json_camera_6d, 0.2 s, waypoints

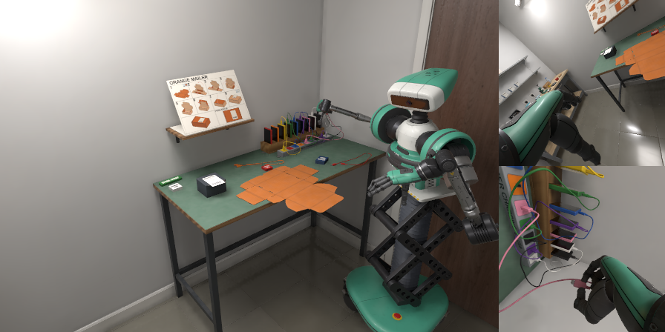R 507 -349 2281, 70 10 71, -66 -29 69, 1, tips 18 36 106, 18 59 108, 6 45 63, -10 43 56, -22 42 51. L 482 107 1239, -22 85 48, 93 33 -16, 96, tips 15 12 123, 21 -106 124, 4 -106 125, -13 -107 122, -28 -104 102. Base. Camera 1763, -4 -91 -42
{"right": {"position": [0.507, -0.349, 2.281], "rotation": [-0.277, 0.950, 0.142, -0.657, -0.295, 0.693], "gripper": 0.001, "thumb": [0.018, 0.036, 0.106], "index": [0.018, 0.059, 0.108], "middle": [0.006, 0.045, 0.063], "ring": [-0.010, 0.043, 0.056], "little": [-0.022, 0.042, 0.051]}, "left": {"position": [0.482, 0.107, 1.239], "rotation": [0.297, -0.414, 0.860, 0.929, 0.332, -0.162], "gripper": 0.096, "thumb": [0.015, 0.012, 0.123], "index": [0.021, -0.106, 0.124], "middle": [0.004, -0.106, 0.125], "ring": [-0.013, -0.107, 0.122], "little": [-0.028, -0.104, 0.102]}, "base": [0.000, 0.000, 0.000]}

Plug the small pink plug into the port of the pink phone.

{"right": {"position": [0.507, -0.348, 2.283], "rotation": [-0.277, 0.950, 0.141, -0.657, -0.295, 0.694], "gripper": 0.000, "thumb": [0.018, 0.041, 0.104], "index": [0.019, 0.054, 0.105], "middle": [0.006, 0.045, 0.063], "ring": [-0.010, 0.043, 0.056], "little": [-0.021, 0.041, 0.052]}, "left": {"position": [0.482, 0.106, 1.240], "rotation": [0.297, -0.411, 0.862, 0.929, 0.334, -0.161], "gripper": 0.096, "thumb": [0.015, 0.012, 0.123], "index": [0.021, -0.106, 0.124], "middle": [0.004, -0.106, 0.125], "ring": [-0.013, -0.107, 0.122], "little": [-0.028, -0.104, 0.102]}, "base": [0.066, -0.061, -0.058]}
